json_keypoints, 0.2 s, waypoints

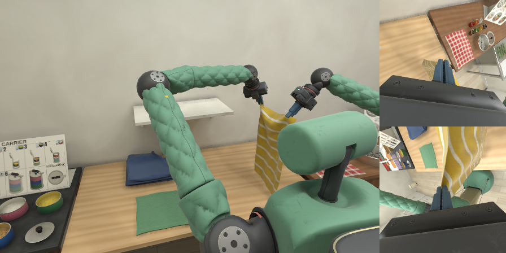R 557 -203 460, -5 64 -77, 6 -76 -64, 2. L 777 -172 458, 30 -53 -79, -56 -77 31, 2. Base. Camera -326 397 850, 90 -15 -41, -17 -98 -2
{"right": {"points": [562.7, -280.2, 551.8, 555.9, -194.9, 467.0, 557.3, -211.5, 453.0]}, "left": {"points": [740.6, -108.0, 553.4, 770.6, -180.4, 461.9, 783.1, -163.1, 455.0]}, "base": [0.0, 0.0, 0.000]}

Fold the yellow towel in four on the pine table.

{"right": {"points": [561.6, -252.4, 542.8, 554.9, -167.4, 457.7, 556.4, -184.0, 443.8]}, "left": {"points": [741.8, -83.0, 530.9, 770.9, -156.4, 439.7, 784.3, -138.1, 432.4]}, "base": [-0.2, 0.0, -0.001]}
